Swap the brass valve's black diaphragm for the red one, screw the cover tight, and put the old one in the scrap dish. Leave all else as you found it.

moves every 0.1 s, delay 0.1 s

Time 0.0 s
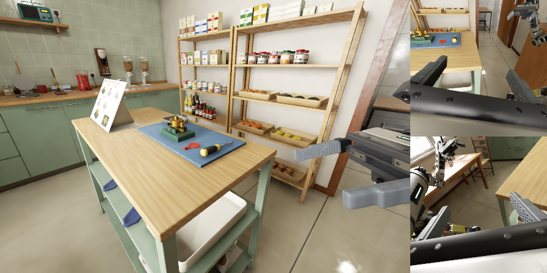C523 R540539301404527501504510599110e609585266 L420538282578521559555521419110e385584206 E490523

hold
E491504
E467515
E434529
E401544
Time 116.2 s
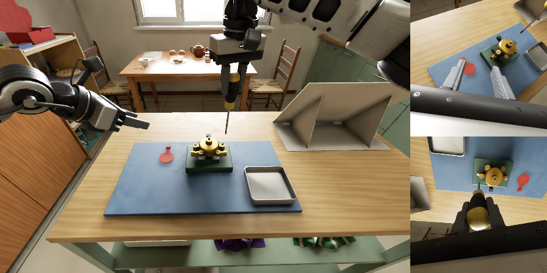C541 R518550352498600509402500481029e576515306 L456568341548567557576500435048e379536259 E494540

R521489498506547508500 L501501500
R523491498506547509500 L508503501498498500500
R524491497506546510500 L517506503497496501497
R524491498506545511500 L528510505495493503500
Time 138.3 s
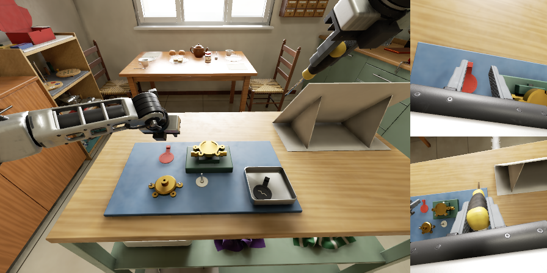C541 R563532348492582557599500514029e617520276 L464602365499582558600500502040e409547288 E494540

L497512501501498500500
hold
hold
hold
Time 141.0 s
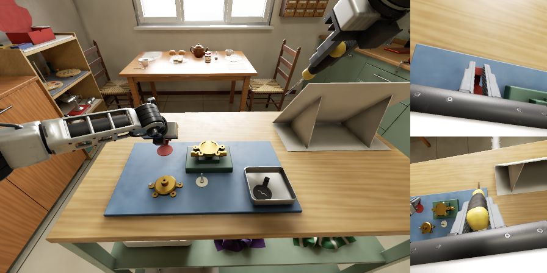C541 R563532348492582557599500514029e617520276 L463602369498581559600500503014e411546289 E494540

L527468498
L539481496
L546492496500499500500
L548498496
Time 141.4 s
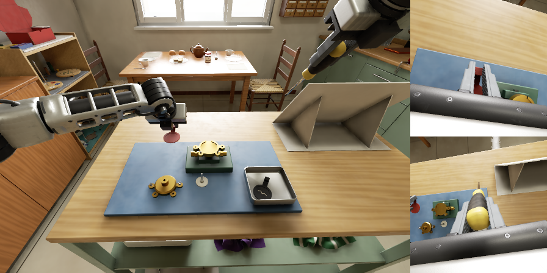C541 R563532348492582557599500514029e617520276 L473590368498581559600500503014e417541293 E494540

L549500495
L546501495
L538506496
L527513497
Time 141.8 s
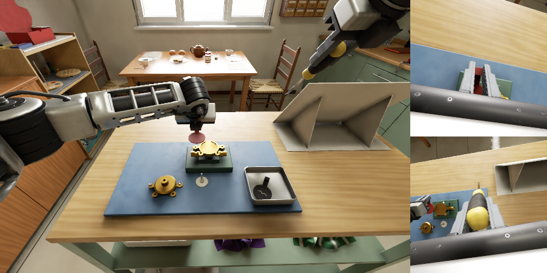C541 R563532348492582557599500514029e617520276 L494590366497581558600500504014e433541297 E494540

L514517499
L504517500
L500511500
L500503500
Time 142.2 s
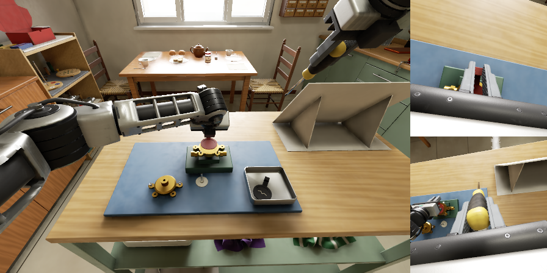C541 R563532348492582557599500514029e617520276 L501597366497581559600500504014e440545298 E494540

hold
hold
L500502499
L500504499
L500506499
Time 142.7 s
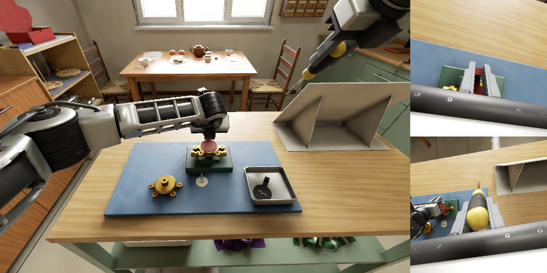C541 R563532348492582557599500514029e617520276 L502598366498581559600500504014e440546298 E494540

L500505500
L500503500
hold
hold
L500501500500500500512
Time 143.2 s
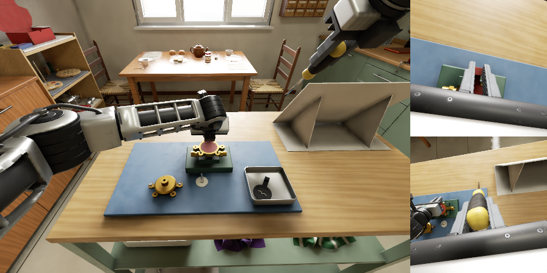C541 R563532348492582557599500514029e617520276 L502599366498581559600500504014e441547298 E494540

hold
hold
hold
L500495500
L500488500
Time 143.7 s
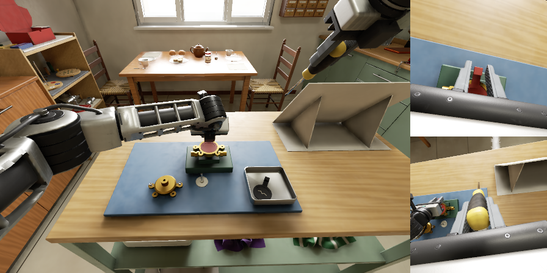C541 R563532348492582557599500514029e617520276 L501600366498581559600500504026e441546298 E494540

L498484491500502500500
L496486477499506500500
L494490465498509500503e473492498
L493496457498510501500e471493496
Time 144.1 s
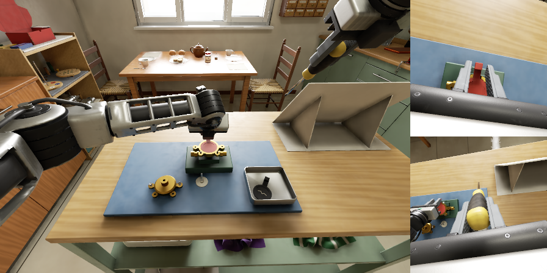C541 R563532348492582557599500514029e617520276 L501594361500581558600500500026e436544298 E494540

L492501453498510501500e470497494
L492503453498511500500e472499493
L493508456499511500500
L494515460499511500500
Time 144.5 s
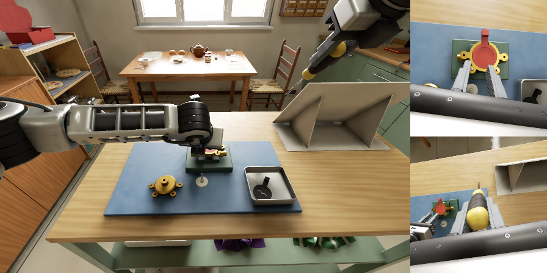C541 R563531348492582557599500514029e617520276 L497593339510582556598500482029e420542294 E494540

L496519468499510500503
L497518479499507500500
L498513488499504500500
hold
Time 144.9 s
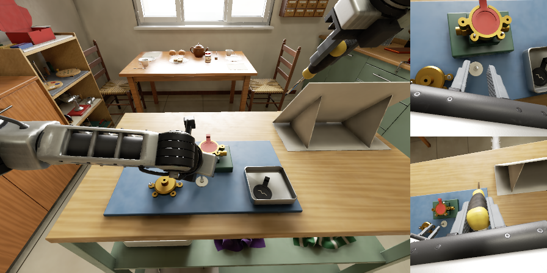C541 R563531348492582557599500514029e617520276 L496601327517583553595500470032e415546291 E494540

hold
hold
hold
hold
L501508502
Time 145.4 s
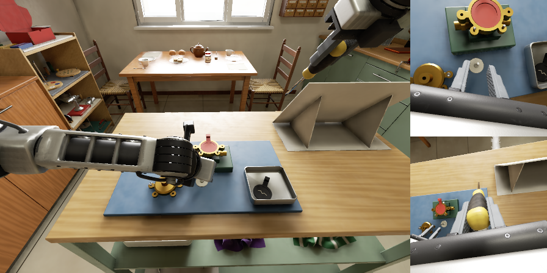C541 R563531348492582557599500514029e617520276 L496601327517583553595500469032e415546291 E494540

L502515503
L501518504
L501517504
L501515504
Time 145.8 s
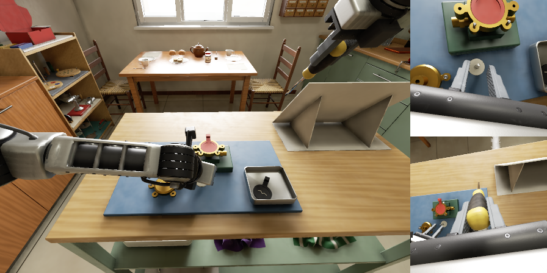C541 R563531348492582557599500514029e617520276 L496607328517583553595500469032e416549291 E494540

L501513503
L501508502
hold
hold
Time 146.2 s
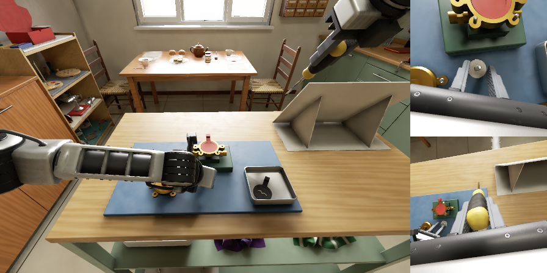C541 R563531348492582557599500514029e617520276 L497612329517583553595500469032e417553291 E494540

L500500499500500500468
hold
L500500500
hold
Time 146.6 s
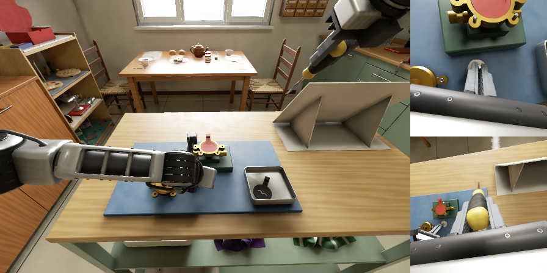C541 R563531348492582557599500514029e617520276 L497612329517583553595500469005e417553291 E494540

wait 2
L500490500
L500478500e499484503
L500465500
L500456501
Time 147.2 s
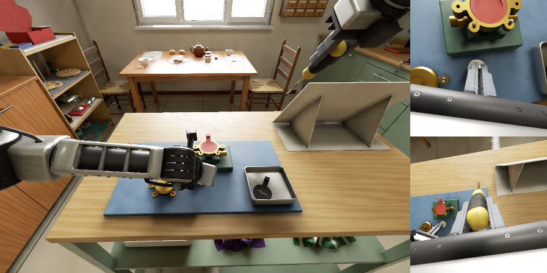C541 R563532348492582557599500514029e617520276 L497606329517583553595500469005e416547292 E494540

L501452507
L504455516
L509471531
L512489543
